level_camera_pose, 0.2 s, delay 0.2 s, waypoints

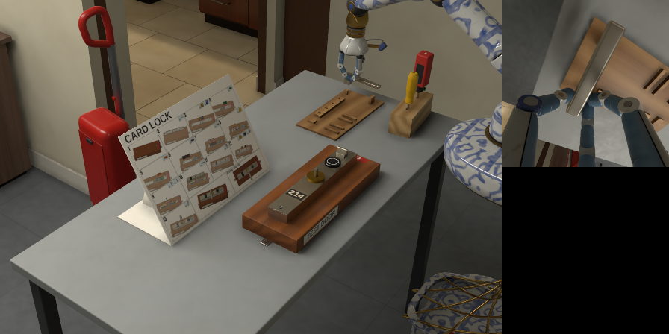R 336 1066 2099, -1 100 0, -63 -1 -78, 13, tips 0 -26 147, 10 5 143, -2 6 145. Base. Camera 1151, 0 56 83, 100 0 0
R584767775499600500437499422013t500500500i500500500m500500500 B500500500

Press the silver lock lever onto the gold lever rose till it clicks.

R579757754499600500438499422000t500517493i496494497m506483492
